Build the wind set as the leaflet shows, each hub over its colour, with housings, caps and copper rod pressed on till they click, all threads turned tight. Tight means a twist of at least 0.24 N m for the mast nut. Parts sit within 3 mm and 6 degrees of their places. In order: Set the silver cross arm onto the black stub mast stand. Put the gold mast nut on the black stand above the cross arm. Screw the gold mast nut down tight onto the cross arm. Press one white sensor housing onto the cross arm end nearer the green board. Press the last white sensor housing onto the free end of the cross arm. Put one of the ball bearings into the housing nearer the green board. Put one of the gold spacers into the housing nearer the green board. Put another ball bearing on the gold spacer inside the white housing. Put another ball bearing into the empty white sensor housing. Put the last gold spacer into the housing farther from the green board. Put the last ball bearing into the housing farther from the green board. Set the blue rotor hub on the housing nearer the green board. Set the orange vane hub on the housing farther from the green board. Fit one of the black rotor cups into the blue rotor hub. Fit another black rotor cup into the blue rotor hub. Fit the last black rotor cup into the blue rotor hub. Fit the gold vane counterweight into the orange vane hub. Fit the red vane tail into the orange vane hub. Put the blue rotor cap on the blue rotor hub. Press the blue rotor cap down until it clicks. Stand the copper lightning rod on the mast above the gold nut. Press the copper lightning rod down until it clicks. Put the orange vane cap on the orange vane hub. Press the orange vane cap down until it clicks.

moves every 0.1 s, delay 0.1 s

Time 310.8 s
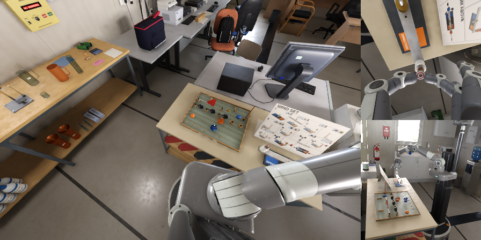C557 R734685275505600505575493566014t500480658i530596676m500517661r470595677e637584273

R507509497
R502503499
hold
hold
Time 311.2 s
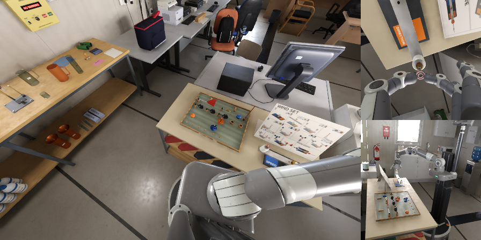C557 R738689273506600505577493564014t500480658i530596676m500517661r470595677e640592270

hold
hold
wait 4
R499500501500500501500
R497500503
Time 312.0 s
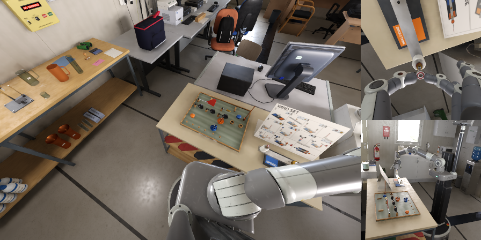C557 R738689273506600505577492564014t500480658i530596676m500517661r470595677e639591271

R496500503500501502500
R496499504499501502500
R496499504499500502500
R496500503499500502500
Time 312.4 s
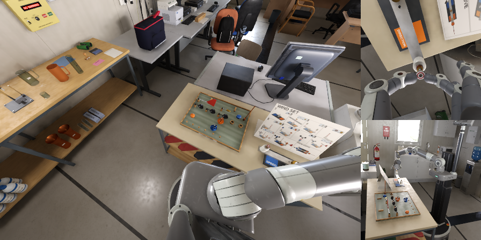C557 R737689274504600504577494563014t500480658i530596676m500517661r470595677e639592271

R498503501
R500504500
R500504500
R500504500
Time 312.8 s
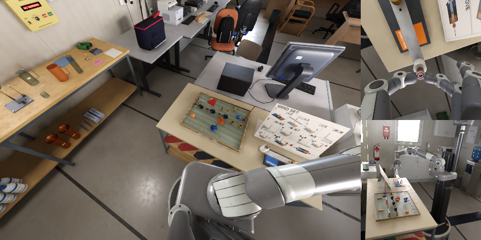C557 R736690275502600503577496563014t500480658i530596676m500517661r470595677e640593272

R500504500
R500504500
hold
R500499500
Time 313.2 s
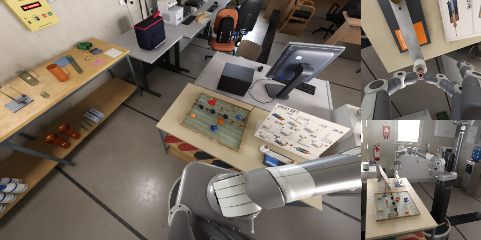C557 R736691275502600503577496563013t500480658i530596676m500517660r470595677e640594272

hold
R500498500
hold
hold
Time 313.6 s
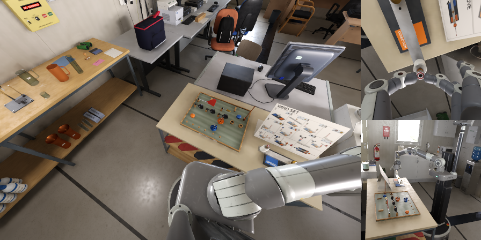C557 R736691275502600503577496563013t500480658i530596676m500516660r470595677e640594272

hold
Rm500496498
Rt500501500m500499500
Rt500499500m500501500
Rt500497500m500503500
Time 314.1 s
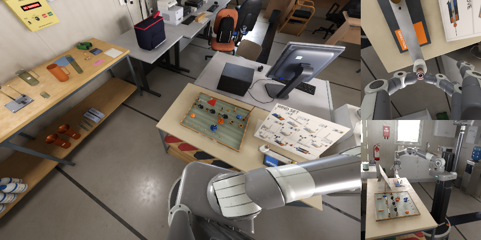C557 R736691275502600503577496563013t500480658i530596676m500516660r470595677e640594272

Rt500496500m500504500
Rt500498500i500511494r500511494
Rt500499500i500517490r500517491
Ri500520487r500519489
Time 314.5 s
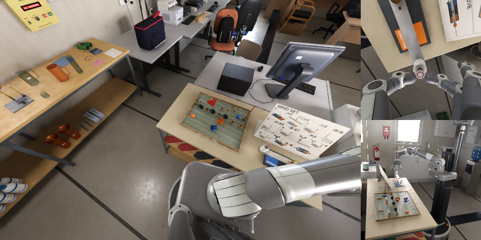C557 R736691275502600503577496563019t500477658i530601674m500520660r470600674e640594272

Ri500516489r500516489
Ri500513490r500511491
Ri500509493r500510492
hold
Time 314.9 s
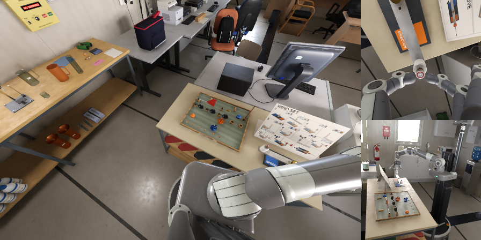C557 R736691275502600503577496563020t500477658i530621660m500520661r470619662e640594272

hold
Rr500501499
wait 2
Rr500502498
hold
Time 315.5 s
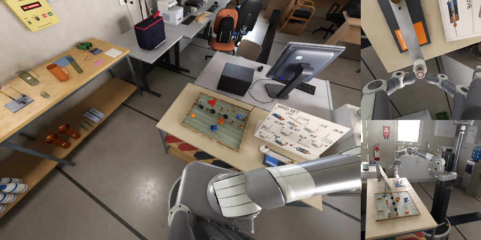C557 R736691275502600503577496563020t500477658i530624657m500520661r470623659e640594272

R500499500
R500496500
R499493500
R499491500
R500491500
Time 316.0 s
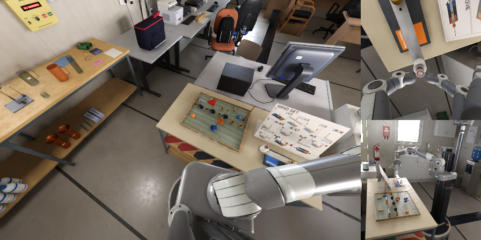C557 R736689275502600503577496563020t500477658i530624657m500520661r470623659e640593272

R500495500
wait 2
Rt500498503m500503502
Rt500484514m500517513
Rt500461521m500543520
